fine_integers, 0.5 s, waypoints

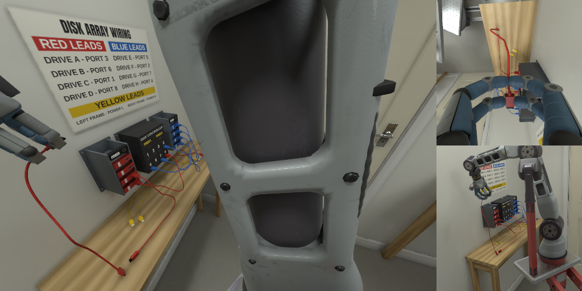R 700 226 1241, 17 -30 -94, 88 48 0, 0, tips 19 -8 130, 18 6 131, -18 15 129, -18 -13 130. Base. Camera 277 132 1414, 65 -56 -51, -65 -76 0
69963,22609,124132,14390,24360,-2471,0,1904,-828,13042,1842,569,13089,-1842,1452,12924,-1842,-1342,12978,0,0,0

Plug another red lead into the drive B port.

70090,22562,125485,14093,24517,-2428,0,1878,916,11690,1842,-2012,10821,-1842,-990,11157,-1842,1180,11117,5,2,1
